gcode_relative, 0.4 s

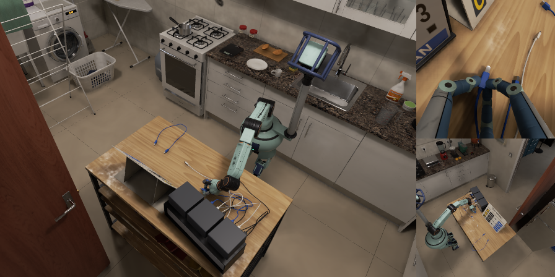R 637 42 41, 7 -61 -79, -100 -10 -1, 6, tips 0 -18 146, 5 5 145, -5 6 142. Base. Camera 1480 641 1574, -56 -41 -72, -64 77 6

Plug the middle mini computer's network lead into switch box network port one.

G91 G1 X0.4 Y0.1 Z2.5 A0.0 B0.0 C0.0 S0.0
